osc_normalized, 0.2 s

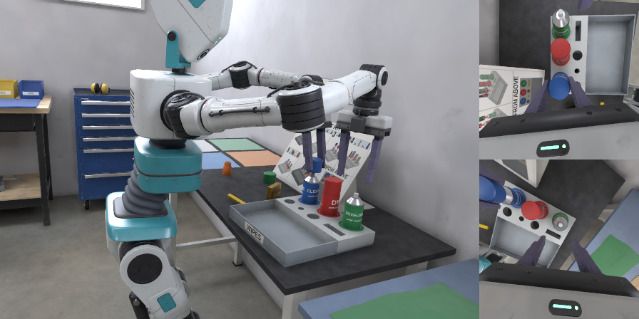R 484 -366 204, 0 0 -100, 45 -89 0, 70. L 489 -169 167, 7 -23 -97, -96 -29 0, 49. Base. Camera -148 -1114 489, 35 89 -28, 94 -35 8

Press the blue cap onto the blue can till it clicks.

[0.000, 0.000, 0.000, 0.000, 0.000, 0.000, -0.10, -0.001, -0.001, -0.014, 0.000, 0.000, 0.000, 0.26, 0.000, 0.000, 0.000]
